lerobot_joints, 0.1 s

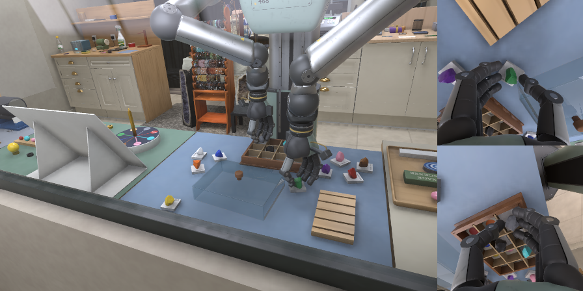R joints 75 10 -123 119 -65 -29 38, 257 -43 848, -3 0 -100, -93 36 2, 22, tips 0 -19 144, 23 13 145, 0 22 147, -23 13 145. L joints 84 23 -125 94 -52 -8 -59, 470 135 836, -1 -1 -100, 78 -62 0, 30, tips 0 25 145, 23 -23 147, 0 -23 147, -23 -23 147. Torso joints 858. Base. Camera 1168 245 1310, -80 -40 -45, -41 91 -9
{"right_j1.pos": 74.9, "right_j2.pos": 9.8, "right_j3.pos": -122.6, "right_j4.pos": 119.1, "right_j5.pos": -64.7, "right_j6.pos": -28.6, "right_j7.pos": 37.6, "right_grip.pos": 18, "right_thumb_x.pos": 0.0, "right_thumb_y.pos": -18.5, "right_thumb_z.pos": 144.4, "right_index_x.pos": 23.0, "right_index_y.pos": 12.7, "right_index_z.pos": 144.9, "right_middle_x.pos": 0.0, "right_middle_y.pos": 21.5, "right_middle_z.pos": 147.5, "right_ring_x.pos": -23.0, "right_ring_y.pos": 12.7, "right_ring_z.pos": 144.9, "left_j1.pos": 83.7, "left_j2.pos": 23.4, "left_j3.pos": -124.9, "left_j4.pos": 94.2, "left_j5.pos": -52.4, "left_j6.pos": -8.0, "left_j7.pos": -58.9, "left_grip.pos": 24, "left_thumb_x.pos": 0.0, "left_thumb_y.pos": 24.6, "left_thumb_z.pos": 144.6, "left_index_x.pos": 23.0, "left_index_y.pos": -22.5, "left_index_z.pos": 146.6, "left_middle_x.pos": 0.0, "left_middle_y.pos": -22.8, "left_middle_z.pos": 146.6, "left_ring_x.pos": -23.0, "left_ring_y.pos": -22.7, "left_ring_z.pos": 146.8, "t1.pos": 858.4, "forward.pos": 0.0, "left.pos": 0.0, "turn_left.pos": 0.0}

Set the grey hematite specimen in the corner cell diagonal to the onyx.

{"right_j1.pos": 75.9, "right_j2.pos": 10.1, "right_j3.pos": -122.1, "right_j4.pos": 120.2, "right_j5.pos": -65.3, "right_j6.pos": -27.9, "right_j7.pos": 37.4, "right_grip.pos": 21, "right_thumb_x.pos": 0.0, "right_thumb_y.pos": -22.1, "right_thumb_z.pos": 144.5, "right_index_x.pos": 23.0, "right_index_y.pos": 13.7, "right_index_z.pos": 144.9, "right_middle_x.pos": 0.0, "right_middle_y.pos": 23.3, "right_middle_z.pos": 146.4, "right_ring_x.pos": -23.0, "right_ring_y.pos": 13.7, "right_ring_z.pos": 144.9, "left_j1.pos": 83.6, "left_j2.pos": 23.5, "left_j3.pos": -124.9, "left_j4.pos": 94.2, "left_j5.pos": -52.3, "left_j6.pos": -8.1, "left_j7.pos": -59.0, "left_grip.pos": 13, "left_thumb_x.pos": 0.0, "left_thumb_y.pos": 16.6, "left_thumb_z.pos": 144.6, "left_index_x.pos": 23.0, "left_index_y.pos": -14.5, "left_index_z.pos": 146.6, "left_middle_x.pos": 0.0, "left_middle_y.pos": -14.8, "left_middle_z.pos": 146.6, "left_ring_x.pos": -23.0, "left_ring_y.pos": -13.7, "left_ring_z.pos": 146.8, "t1.pos": 858.4, "forward.pos": -0.1, "left.pos": 0.0, "turn_left.pos": 0.0}
